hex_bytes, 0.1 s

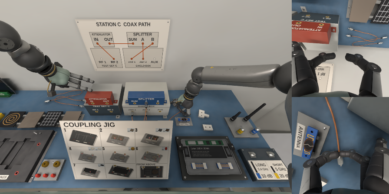R 230 648 437, -8 100 0, -51 -4 86, 0, tips 0 -11 127, 23 92 138, 0 5 129, -23 96 135. L -372 412 428, 0 93 37, -100 0 0, 22, tips 0 21 129, 23 -101 131, 0 -19 130, -23 -102 129. Base. Head 0 49. Camera 648, 0 75 66, 100 0 0

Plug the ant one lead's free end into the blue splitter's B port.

80D808771800800800FFF8007E680F80080080080082682980080F7F0800800800800800800D2A800800800800800800800800800800800800800800800800800
